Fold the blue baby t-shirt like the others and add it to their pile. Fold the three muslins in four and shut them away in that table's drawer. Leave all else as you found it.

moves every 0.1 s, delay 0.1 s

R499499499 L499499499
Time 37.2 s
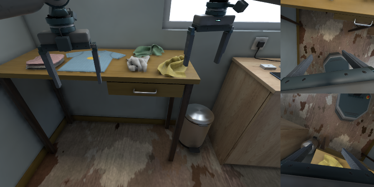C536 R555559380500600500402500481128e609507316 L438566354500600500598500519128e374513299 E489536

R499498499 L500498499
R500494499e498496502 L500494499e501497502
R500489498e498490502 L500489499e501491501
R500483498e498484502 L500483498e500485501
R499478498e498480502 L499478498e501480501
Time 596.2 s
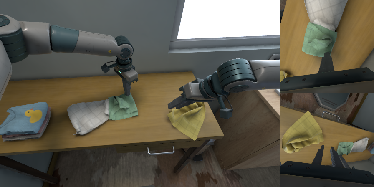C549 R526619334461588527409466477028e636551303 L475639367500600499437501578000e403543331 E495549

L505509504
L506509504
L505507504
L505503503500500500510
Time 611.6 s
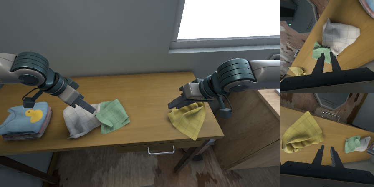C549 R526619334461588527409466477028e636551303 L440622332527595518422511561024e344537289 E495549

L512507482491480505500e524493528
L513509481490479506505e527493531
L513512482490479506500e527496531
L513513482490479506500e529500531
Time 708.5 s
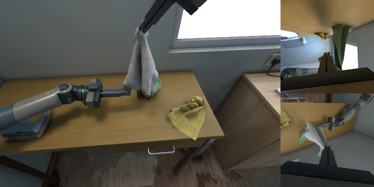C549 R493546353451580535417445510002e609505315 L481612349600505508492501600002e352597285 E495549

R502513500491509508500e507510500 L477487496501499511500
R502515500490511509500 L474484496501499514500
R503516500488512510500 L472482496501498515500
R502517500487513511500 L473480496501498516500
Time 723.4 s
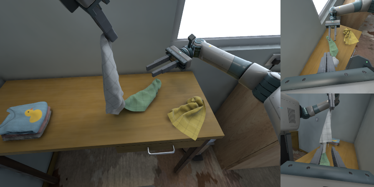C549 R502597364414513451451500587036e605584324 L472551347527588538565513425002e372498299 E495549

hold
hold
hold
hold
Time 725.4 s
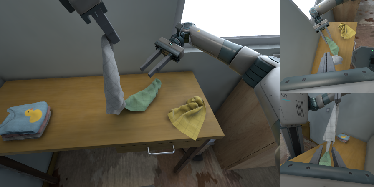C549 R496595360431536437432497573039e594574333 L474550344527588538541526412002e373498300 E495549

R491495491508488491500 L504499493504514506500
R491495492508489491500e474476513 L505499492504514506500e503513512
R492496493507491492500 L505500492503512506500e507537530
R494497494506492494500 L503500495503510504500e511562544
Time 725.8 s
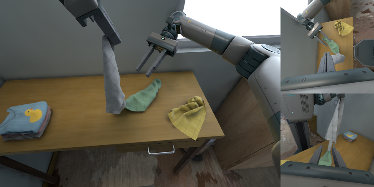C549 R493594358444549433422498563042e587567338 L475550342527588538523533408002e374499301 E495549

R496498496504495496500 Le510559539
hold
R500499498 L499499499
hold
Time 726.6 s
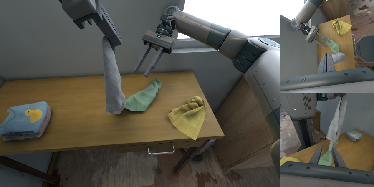C549 R492593357450554432419499559042e583562340 L476551341528588538516535408002e377516313 E495549

L500500499
hold
R500500499
hold
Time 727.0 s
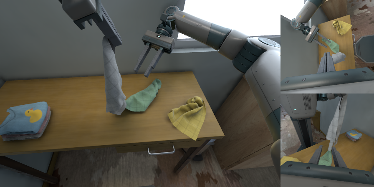C549 R492594357450554432419499559042e583562339 L476551341528588538516535408002e377516313 E495549

hold
hold
hold
hold
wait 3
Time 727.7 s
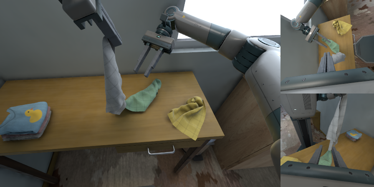C549 R492594357450554432419499559042e583562339 L476551341528588538516535408002e377516313 E495549

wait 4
R494499496500498500500
R488500493500495500500
R482501490500493500500
R478502488500491500500
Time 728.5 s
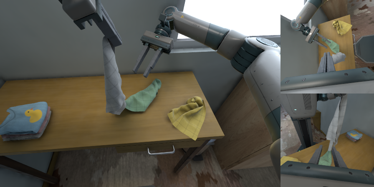C549 R490594356452554431418499557042e580563340 L476551341528588538516535408002e377516313 E495549

R476503488500491500500
R476503487500491500500
R478502488500492500500
R482501490500493500500
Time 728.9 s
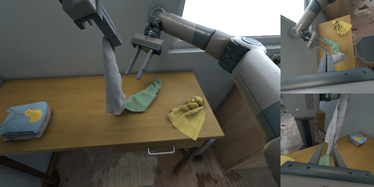C549 R482595352459554426412500548042e571563342 L476551341528588538516535408002e377516313 E495549

R488501493500495500500
R494500496
hold
hold
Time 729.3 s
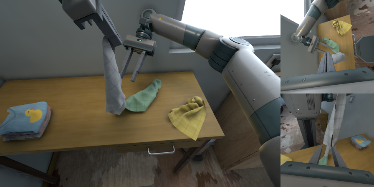C549 R478596350465554423409500542042e564564343 L476551341528588538516535408002e377516313 E495549

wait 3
R501498498 L501499499
hold
hold
R501499499
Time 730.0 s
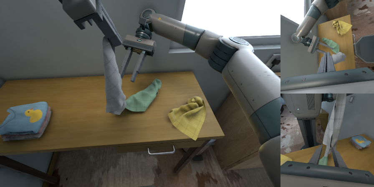C549 R478595350465554423409500542042e564563343 L476551341528588538516535408002e377516313 E495549

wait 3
R501499498501499501500
R501499498501499502500
R501500498502498503500
R501500498502498503500
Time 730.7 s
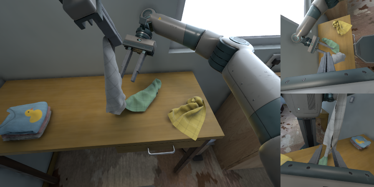C549 R478595350465554424409499541042e564564343 L476551341528588538516535408002e377516313 E495549

R500500498502498503500
R500500498501498503500
R501501498501498503500
R501501497502497503500
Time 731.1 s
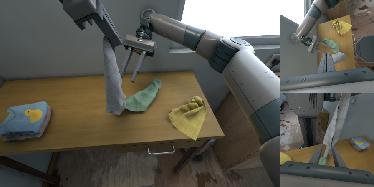C549 R478596350464554424408494539042e565564343 L476551341528588538516535408002e377516313 E495549

R501501497502497504500
R500501497502498504500
R501501497501498503500
R501501496501498503500
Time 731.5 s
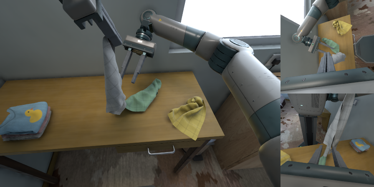C549 R478596349465554424407490536042e565565343 L476551341528588538516535408002e377516313 E495549

R500502495501498503500
R499504493
R498505492
R498505490
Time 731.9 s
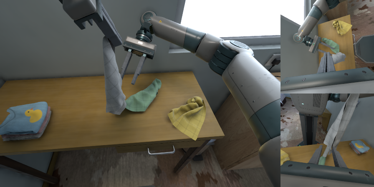C549 R478597348464554424407486534042e565567343 L476551341528588538516535408002e377516313 E495549

R497505490
R497505490
R498504492
hold
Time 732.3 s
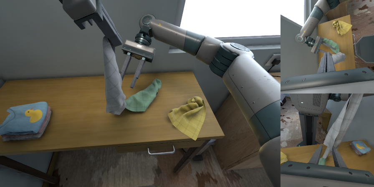C549 R477599345464554424407486534042e567568342 L476551341528588538516535408002e377516313 E495549

hold
R500500498
hold
hold
R500499499
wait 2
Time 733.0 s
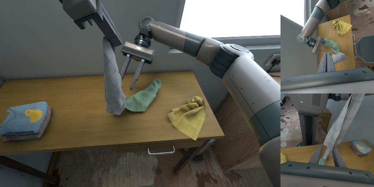C549 R476600344464554424407486534042e567569342 L476551341528588538516535408002e377516313 E495549

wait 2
R500501496
R499502494500500500488
R498503493
R497502495500500500483
R496500498
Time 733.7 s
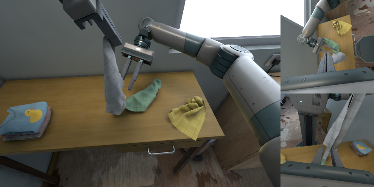C549 R476601343464554424407486534030e567570342 L476551341528588538516535408002e377516313 E495549

R495499499501500500490
R496498500
R496498500500500500490
R497499500
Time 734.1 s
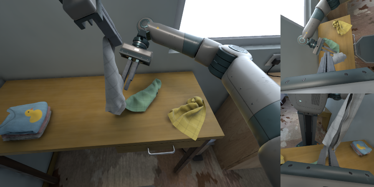C549 R474601343464554424407486534010e566570342 L476551341528588538516535408002e377516313 E495549

R497499500
hold
hold
hold
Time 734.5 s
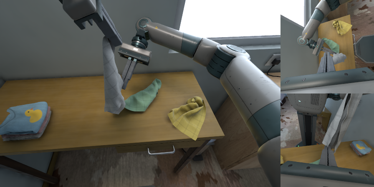C549 R473601343464554424407486534002e564570342 L476551341528588538516535408002e377516313 E495549

hold
hold
hold
hold
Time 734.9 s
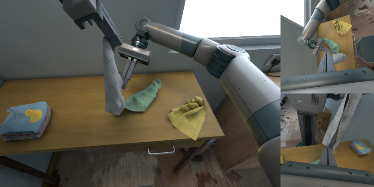C549 R473601343464554424407486534002e564570342 L476551341528588538516535408002e377516313 E495549

hold
R502498499501502498500 L495498498499498499500
R503496499501504496500e505491501 L489496498498495498500
R503494500501506494500 L482495498497492497500
R504492500501508492500 L477493498496489496500
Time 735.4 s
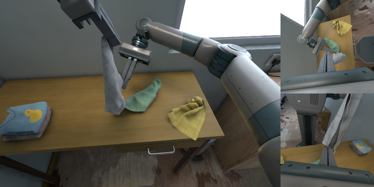C549 R473601343464555425407488535002e565569342 L474550341528588538519534408002e376516312 E495549

R505490500501511490500 L472493498495486495500
R506489501501513488500 L468493498494484493500
R506486501501514487500 L467494498493482493500
R506486501501514487500 L466495498492482493500
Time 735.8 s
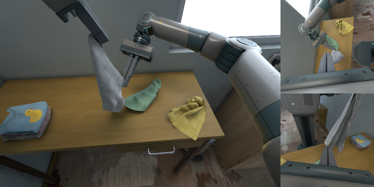C549 R475598344462560429411498546002e570563342 L465548341527589537534527410002e368518308 E495549

R505484500502514486500 L468496498492481493500
R506484500502514486500 L470497498492481493500
R505483500503515487500 L472499498492480494500
R505483500504514487500 L473501498492480495500
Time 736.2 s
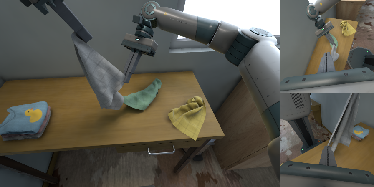C549 R476593344461567437421511560002e575555342 L454547341528589535555515418002e360520301 E495549

R505481500506514487500 L474503499492480495500
R505479501507514487500 L476504499492481495500
R504477501508514487500e504460495 L477505499492481495500
R504477500508514488500 L478506498492481496500
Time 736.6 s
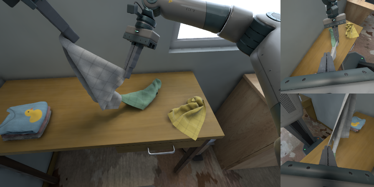C549 R478587345463577448435518573002e578544341 L445548341526591533574503433002e354522296 E495549

R503477500508513488500 L479507499492481496500
R503478499507513488500 L481508499492480495500e490504489
R502479500507514487500 L483509499492480495500
R502480499507514487500 L485511499493480496500
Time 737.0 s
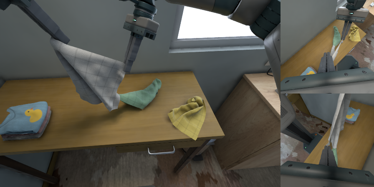C549 R479579345467586461450519585002e579530339 L437551341524593529587493451002e350524292 E495549

R501481499507514487500 L486514499493480497500
R501482498506514487500 L487517499493480497500
R501484499506514487500 L488520499492481497500
R501485499506513488500 L489522499493481497500
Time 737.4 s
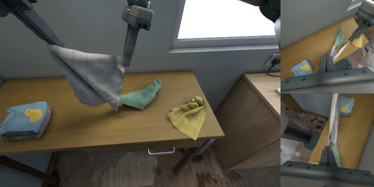C549 R479573345476593473468519593002e576518336 L432556341521594527596486474002e348526290 E495549

R500487499505512489500 L491521499493483497500
R500488499505511490500 L493519499494485497500
R500491499504509492500 L496516499495488498500
R501493499503507494500 L497513500497490499500
